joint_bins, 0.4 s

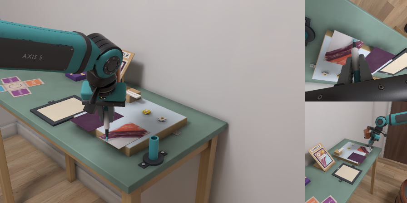R joints -12 -5 113 17 56 -45, 634 172 79, 25 29 -92, -75 66 1, 15. Camera 200 -511 514, 60 68 -43, 76 -65 4

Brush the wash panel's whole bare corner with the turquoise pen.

141 128 128 132 132 113 1
